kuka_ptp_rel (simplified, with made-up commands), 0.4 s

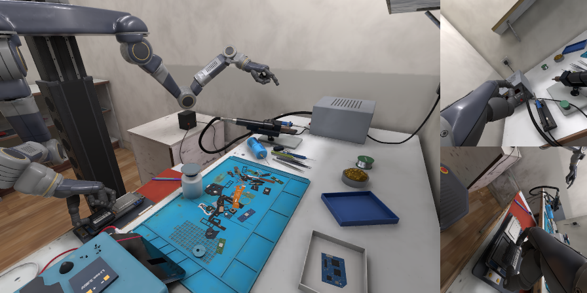R joints 18 -6 8 112 44 -100 -113, 357 -204 732, 39 -1 -92, 2 100 -1, 30, tips 16 17 108, 16 78 108, 6 45 63, -10 43 56, -22 42 51. L joints 73 45 -22 83 57 -76 -35, 489 566 946, 41 3 -91, -91 -5 -41, 0, tips 33 -78 94, 29 -110 121, 5 -41 64, -9 -37 58, -22 -37 54. Torso joints 505. Base. Camera 881 -358 1149, -52 73 -45, 82 57 -4

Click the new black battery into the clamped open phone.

R: PTP_REL {A1 0.32, A2 -2.63, A3 0.45, A4 0.66, A5 0.32, A6 0.99, A7 -1.80}
R: GRIP(14.7)
